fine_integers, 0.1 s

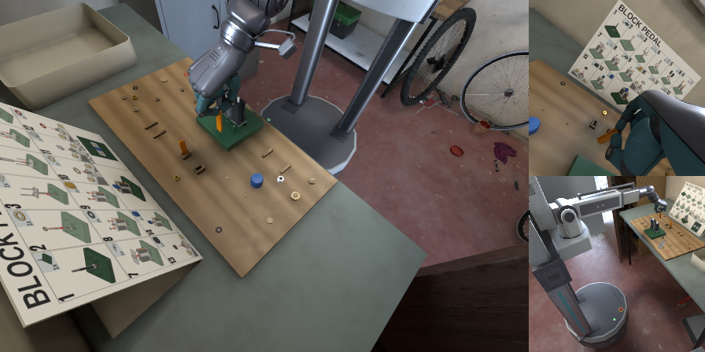R 744 -12 951, 1 1 -100, 97 -26 0, 0, tips 18 38 103, 20 55 103, 7 32 73, -8 28 67, -17 30 59. Base. Camera 1005 237 1325, -46 -21 -86, -57 82 11
74353,-1184,95092,-24875,-19130,-185,0,1786,3835,10336,1986,5518,10289,675,3225,7257,-819,2842,6729,-1664,3044,5882,0,0,0

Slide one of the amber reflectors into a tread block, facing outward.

72969,-1021,96078,-27676,-14838,-76,0,1785,4058,10159,2041,5143,10075,670,3221,7240,-841,2846,6550,-1621,3061,5983,-2,-18,-2
